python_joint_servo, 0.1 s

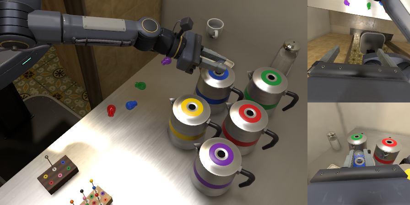R joints -39 96 13 24 74 -22 82, 704 336 968, 85 43 -31, 46 -89 1, 26. L joints 10 -5 13 101 -19 85 4, 336 291 1141, 0 0 -100, 0 -100 0, 110. Torso joints 519. Camera 873 -232 1549, -33 49 -81, 80 60 3
right.servo_j([-0.674, 1.670, 0.224, 0.414, 1.300, -0.390, 1.434])
right.gripper.move(0.026)
left.servo_j([0.180, -0.094, 0.219, 1.764, -0.330, 1.489, 0.069])
left.gripper.move(0.110)
torso.move(0.519)

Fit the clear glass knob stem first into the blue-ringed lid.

right.servo_j([-0.673, 1.678, 0.226, 0.407, 1.301, -0.387, 1.433])
right.gripper.move(0.000)
